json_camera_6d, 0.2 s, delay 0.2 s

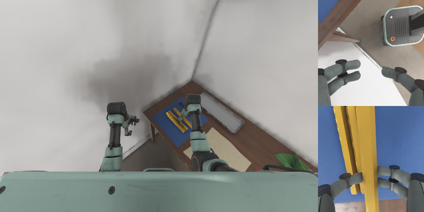R 182 94 792, -3 54 84, 81 -48 34, 20, tips 0 -21 129, 12 16 131, -12 16 130. L -178 151 715, 13 58 80, -17 81 -56, 36, tips 0 27 130, 12 -26 131, -12 -26 131. Base. Head 0 55. Camera 1558, 1 -56 -83
{"right": {"position": [0.182, 0.094, 0.792], "rotation": [-0.585, -0.691, 0.424, 0.810, -0.481, 0.335], "gripper": 0.020, "thumb": [0.000, -0.021, 0.129], "index": [0.012, 0.016, 0.131], "middle": [-0.012, 0.016, 0.130]}, "left": {"position": [-0.178, 0.151, 0.715], "rotation": [0.976, 0.064, -0.206, -0.171, 0.810, -0.560], "gripper": 0.036, "thumb": [0.000, 0.027, 0.130], "index": [0.012, -0.026, 0.131], "middle": [-0.012, -0.026, 0.131]}, "base": [0.000, 0.000, 0.000], "head": [0.001, 0.959]}

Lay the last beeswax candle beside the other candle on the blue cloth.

{"right": {"position": [0.179, 0.095, 0.787], "rotation": [-0.586, -0.693, 0.421, 0.810, -0.482, 0.334], "gripper": 0.005, "thumb": [0.000, -0.019, 0.128], "index": [0.012, 0.014, 0.130], "middle": [-0.012, 0.014, 0.130]}, "left": {"position": [-0.182, 0.153, 0.712], "rotation": [0.976, 0.064, -0.206, -0.171, 0.813, -0.557], "gripper": 0.036, "thumb": [0.000, 0.027, 0.130], "index": [0.012, -0.026, 0.131], "middle": [-0.012, -0.026, 0.131]}, "base": [-0.003, 0.014, 0.052], "head": [0.002, 0.959]}
